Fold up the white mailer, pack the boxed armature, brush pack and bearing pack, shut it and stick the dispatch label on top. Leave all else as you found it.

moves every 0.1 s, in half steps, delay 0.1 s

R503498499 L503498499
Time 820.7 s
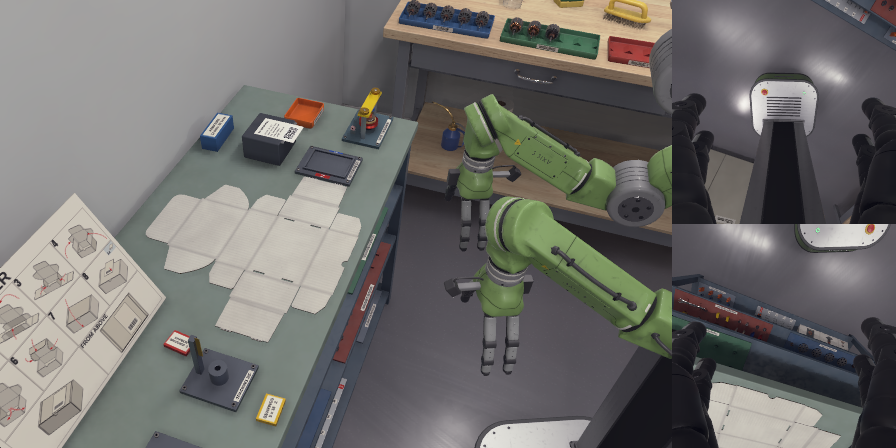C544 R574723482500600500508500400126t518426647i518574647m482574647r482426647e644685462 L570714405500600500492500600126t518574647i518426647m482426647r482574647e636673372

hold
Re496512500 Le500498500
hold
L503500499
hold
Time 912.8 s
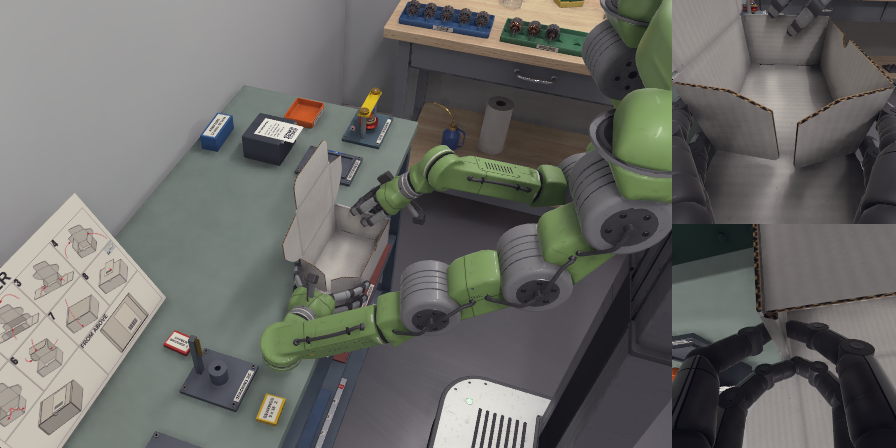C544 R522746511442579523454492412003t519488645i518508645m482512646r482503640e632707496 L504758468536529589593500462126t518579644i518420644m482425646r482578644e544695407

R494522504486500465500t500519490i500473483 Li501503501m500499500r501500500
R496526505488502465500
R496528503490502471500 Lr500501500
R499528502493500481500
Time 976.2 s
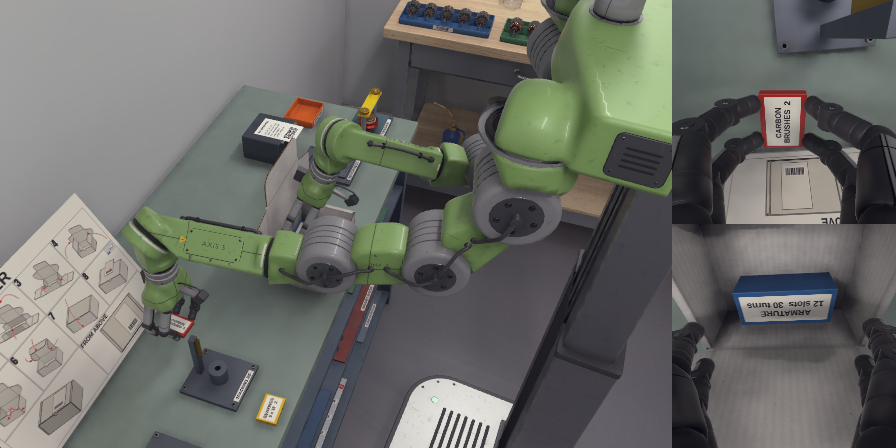C544 R489736496471595510465499406126t519426646i518574647m482574647r482426646e584693493 L429746432500600500458500409034t519523646i518473646m482475646r482525646e505681417

R566496520486528487500t500513500i500488500m500488500r500512500 L561454529500498500500
R567496523485530486500t500511500i500489500m500489500r500512500 L571456523
R568496525482532482500t500507500i500489500m500489500r500512500 L582464508499498497500
R568496530481536480500t500505500i500489500m500489500r500512500 L594470494499496497500e574524489
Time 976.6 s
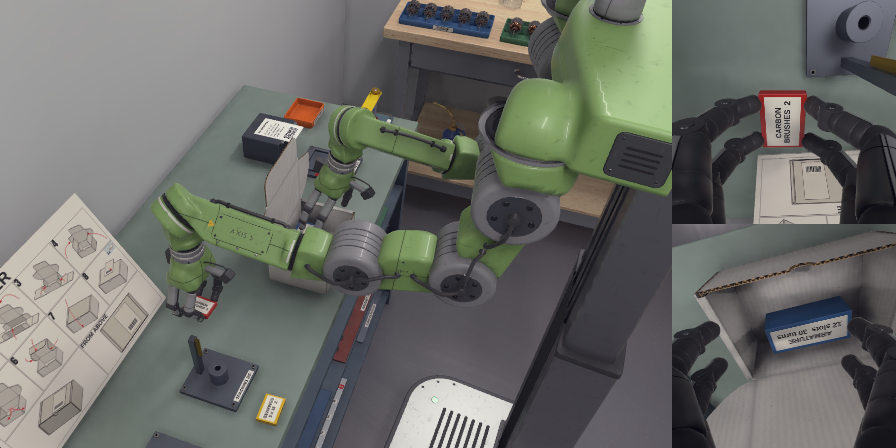C544 R504735500482598503445493417102t519440647i518559647m482559647r482441647e590690495 L444737437499600500459500409034t519523646i518473646m482475646r482525646e519684417

R567494536479540479500t500504500i500489500m500489500r500512500e508484506 L605476483e589524480
R566492542477544478500t500506500i500489500m500489500r500512500 L618484485501498498500
R563490550474548475500t500507500i500489500m500489500r500512500 L626498515500496496500
R558488556473550474500t500509500i500489500m500489500r500512500e490484522 L626508551500496496500
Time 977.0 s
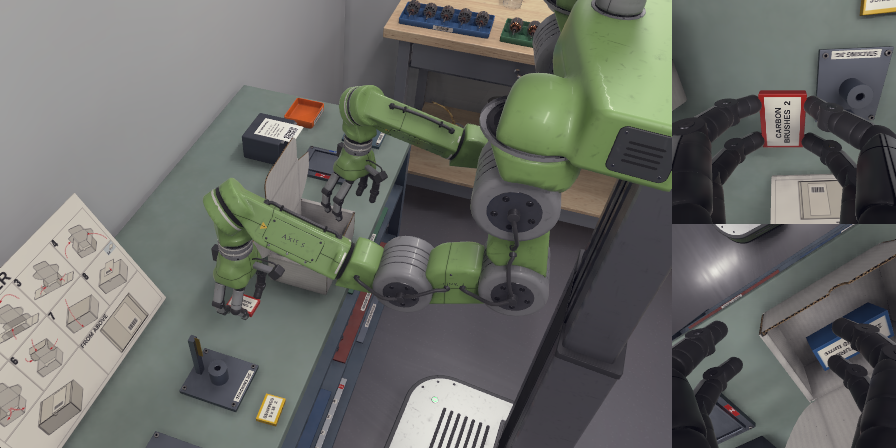C544 R518734508497599489420491441082t519447647i518545647m482546647r482456647e593685498 L468734436499600500462500408034t519523646i518473646m482475646r482525646e541688413

R546486562473550474500t500509500i500489500m500489500r500512500 L610510576499496497500
R533486566473552474500t500509500i500488500m500488500r500511500e470472535 L593508588e530502501
R520484565474552476500t500509500i500495500m500495500r500505500 L576506596502496496500
R508484563475550482500t500509500i500495500m500495500r500504500e468468545 L564506599502496496500e510500507
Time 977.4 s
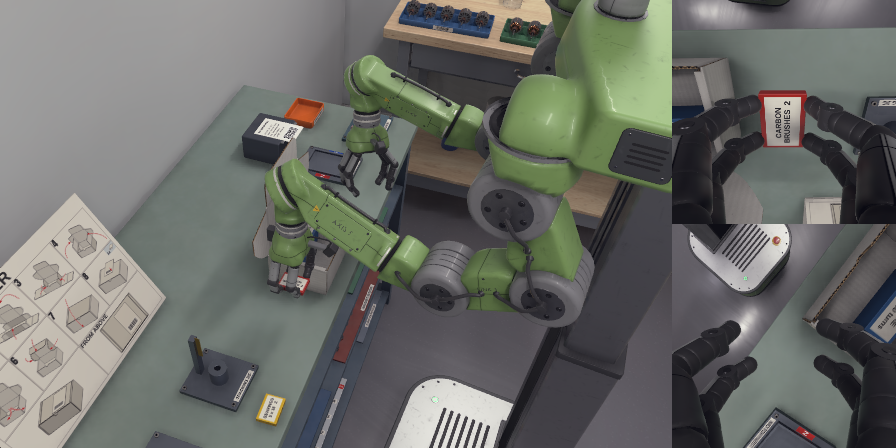C544 R525730522507594468403499477058t519459647i518533647m482533647r482468647e588680505 L488736454499600500465499406034t519523646i518473646m482475646r482525646e552690413

R501480563477550492500t500511500i500497500m500497500 L554502601
R496476564482550500500t500505499i500489498m500489498r500510498e493494539 L543500600501498498500e487484536
R492472563485548504500t500502500i500498500m500498500r500501500e496500536 L534498596e482484542
R488472563487544505500t500503499i500497499m500497499r500502499 L525500592503496499500e480488548
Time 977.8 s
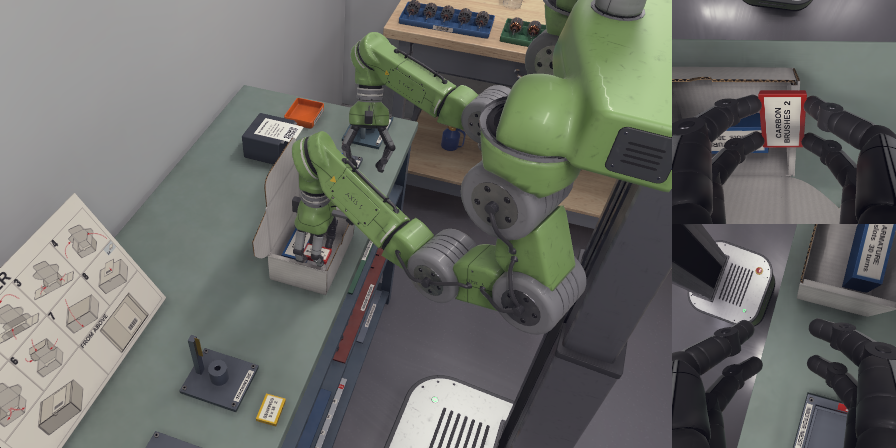C544 R524725535494588453401501514043t519467646i518526646m482526646r482474646e585677514 L498736475500600499466499406034t519523646i518473646m482475646r482525646e550687421

R485474559488540506500t500503500i500504500m500503500r500496501 L516500587
R481474555491536505500 L510498578
R478476551491534505500 L505498546
R479478543491530505500 L502498514
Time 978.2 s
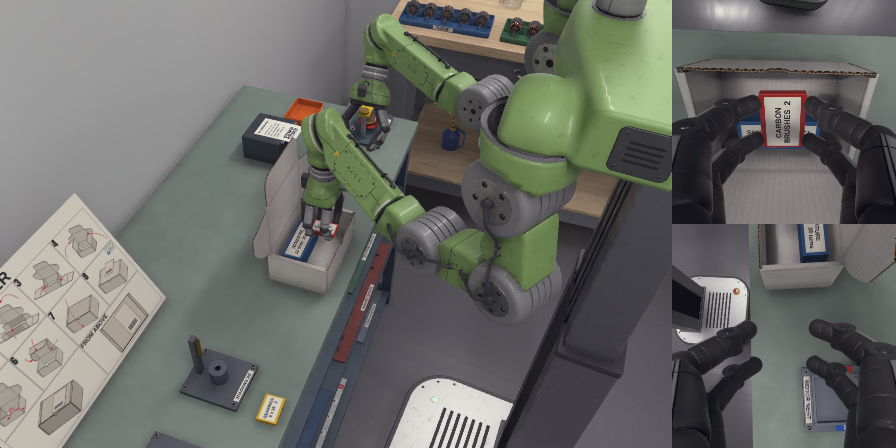C544 R520721547479584450407500538043t519470646i518529646m482529646r482471647e584675520 L500736491500600499468500405034t519523646i518473646m482475646r482525646e547685429

R487484523496518503500
hold
R502496496
hold
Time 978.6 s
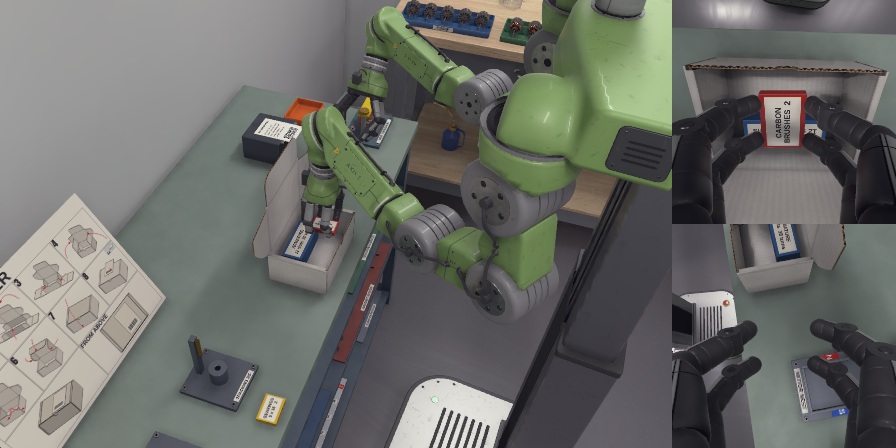C544 R517718551473582450412500548043t519470646i518530646m482529646r482470647e583674523 L500736491500600500468500405034t519523646i518473646m482475646r482525646e546685430

R501500498500500500500
R501500498
L499500497
L498500495
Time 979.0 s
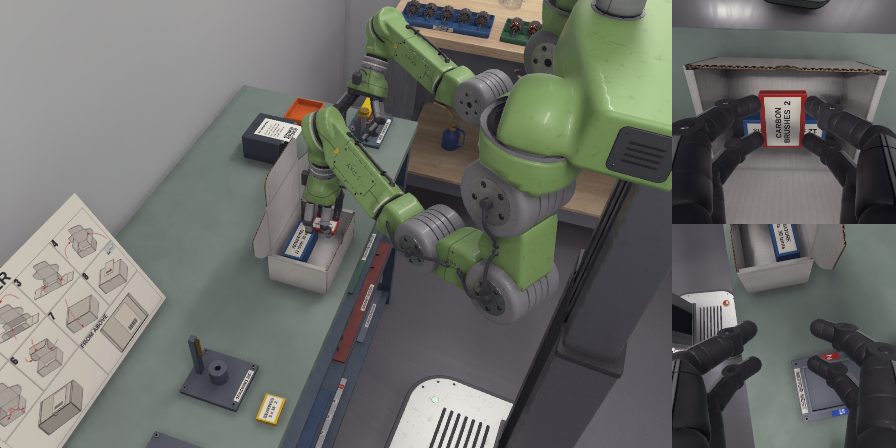C544 R517718552473582450412500548043t519470646i518530646m482529646r482470647e583674524 L500736491500600500468500405034t519523646i518473646m482475646r482525646e546685430

R502498496
hold
hold
L502512496
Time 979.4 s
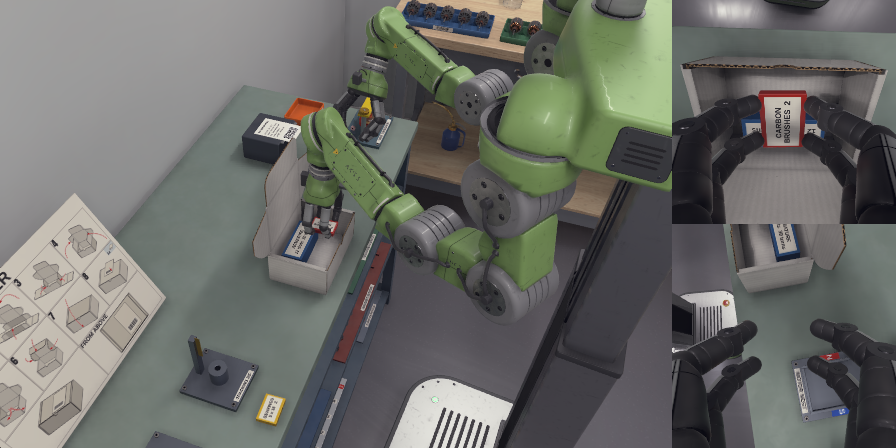C544 R517718552473582450412500548043t519470646i518530646m482529646r482470647e583674524 L499736491500600500468500405034t519523646i518473646m482475646r482525646e546685430

L503528495
L503546495
L502558496
L502566496
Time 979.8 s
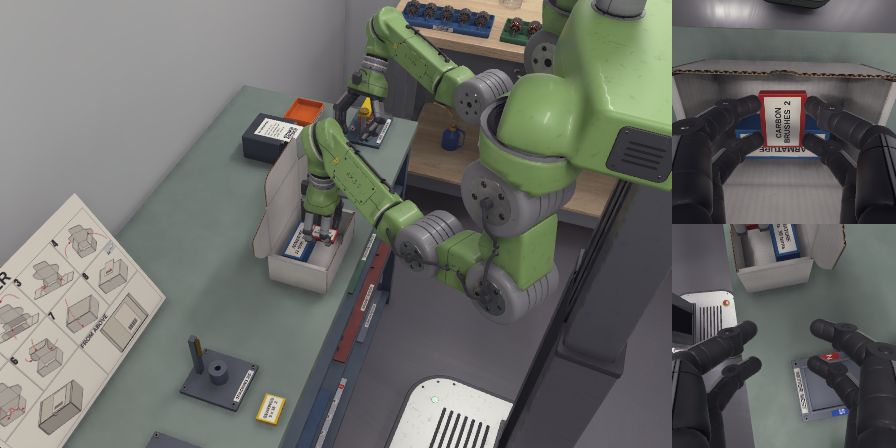C544 R517718552473582450412500548043t519470646i518530646m482529646r482470647e583674524 L500744491500600500468500405034t519523646i518473646m482475646r482525646e546688430

L502570496
L501560498
L501546498
L501528498
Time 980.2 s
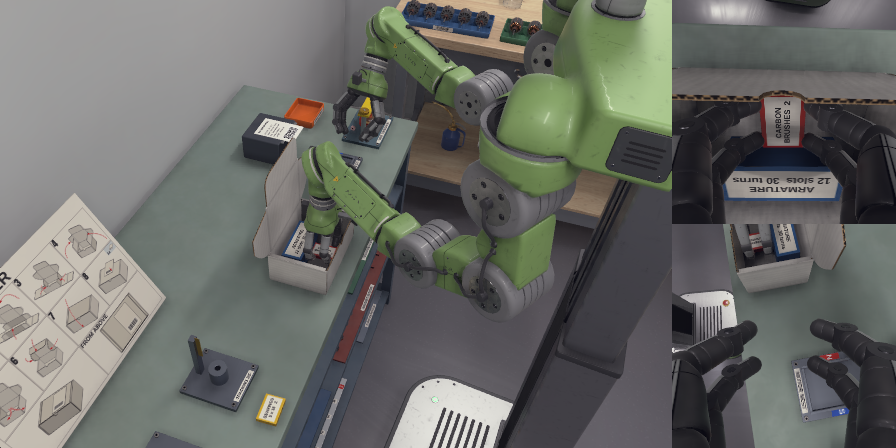C544 R517718552473582450412500548043t519470646i518530646m482529646r482470647e583674524 L500758491501600500468500405034t519523646i518473646m482475646r482525646e547693429

L501516498t500490497i500515496m500516496r500486496
Lt500497499i500505499m500505499r500495499
Lt500501500i500499500m500499500r500501500
Lt500501500i500499500m500499500r500501500
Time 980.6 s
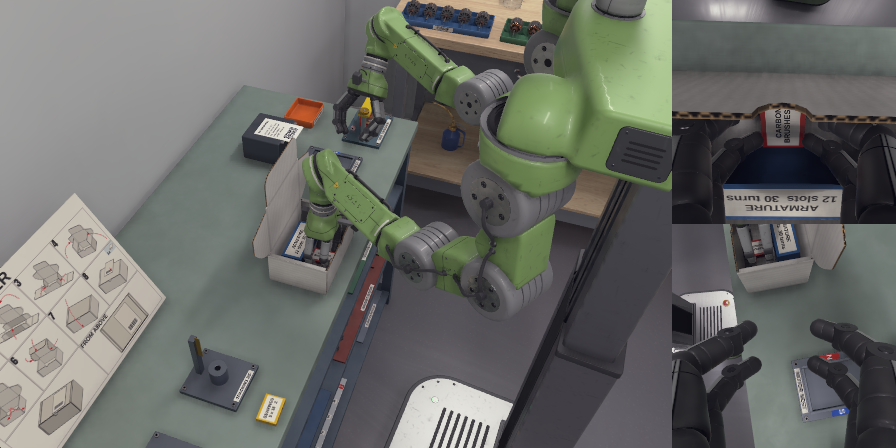C544 R517718552473582450412500548043t519470646i518530646m482529646r482470647e583674524 L500761491500600500468500405037t519525647i518472646m482473647r482526646e547694429

Lt500501500i500498500m500499500r500501500
Lt500502500i500498500m500498500r500502500
Lt500507500i500495500m500495500r500506500
Lt500508500i500493500m500492500r500508500
L502500496i500496500m500495500r500506500
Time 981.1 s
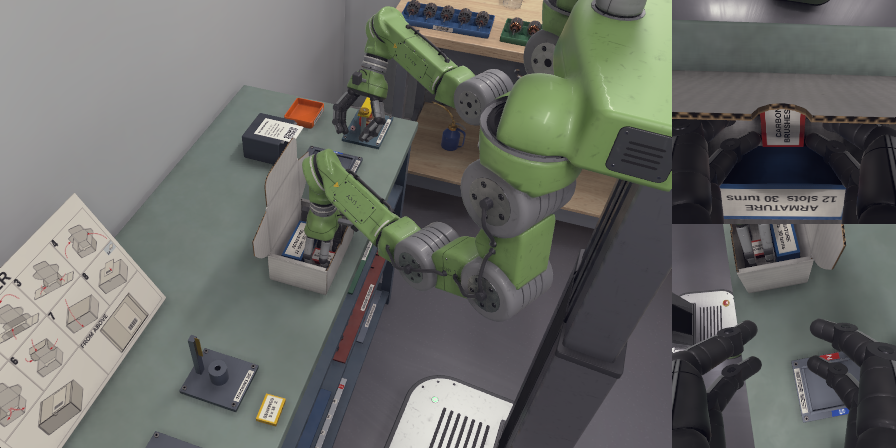C544 R517718552473582450412500548043t519470646i518530646m482529646r482470647e583674524 L500761491500600500468500405049t519532647i518467646m482468647r482532646e547694429

hold
hold
Lm500499500
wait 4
Lm500499500
L504498497r500502501
hold
hold
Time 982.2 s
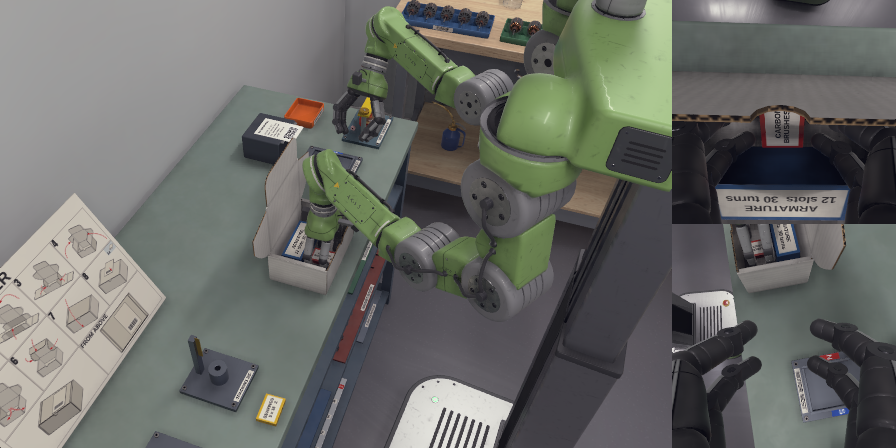C544 R517718552473582450412500548043t519470646i518530646m482529646r482470647e583674524 L500761490500600500468500405053t519534647i518465646m482465647r482535647e547694429

Lr500501500
L501496498
L501474498
L504450497r500499500
L504438497
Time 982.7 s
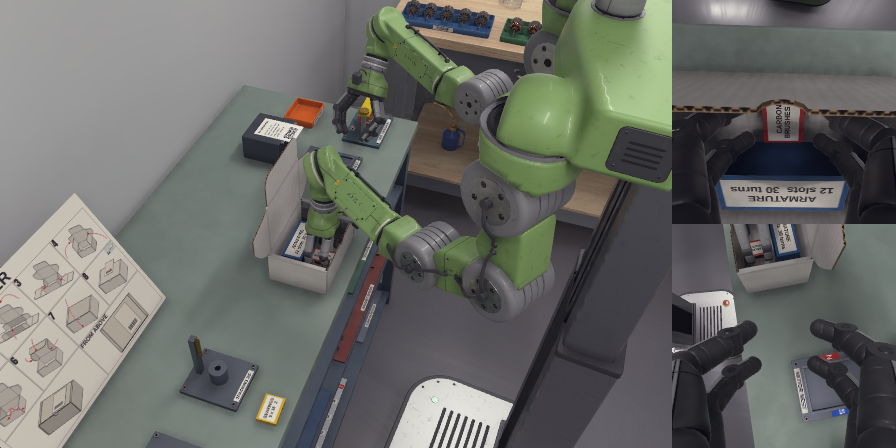C544 R517718552473582450412500548043t519470646i518530646m482529646r482470647e583674524 L500757491500600500468500405053t519534647i518465646m482465647r482536647e547694429

L504436497
L504436497
L502438496t500503500i500497500m500498500r500502500
L498438495t500509500i500492500m500492500r500508500
